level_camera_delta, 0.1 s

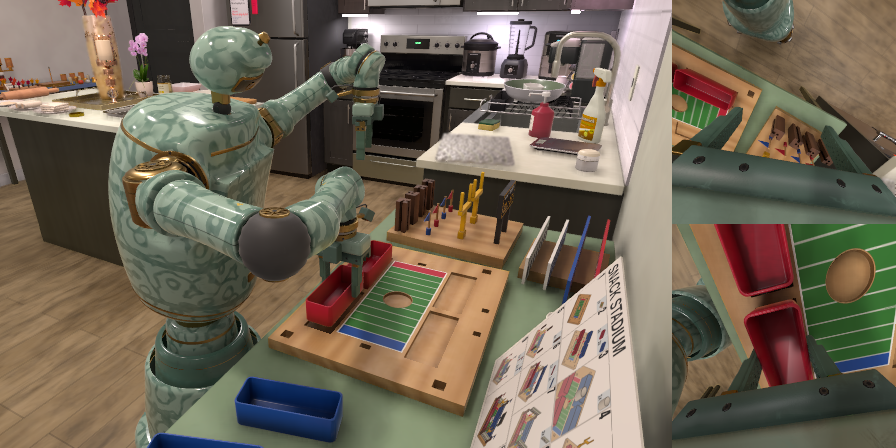R 8 504 805, 1 100 1, 89 0 -46, 57. L 72 313 1166, 0 100 0, 21 0 98, 110. Base. Camera 566, 0 41 91, 100 0 0

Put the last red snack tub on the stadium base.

R501505500499499501498 L500500500 B500500500
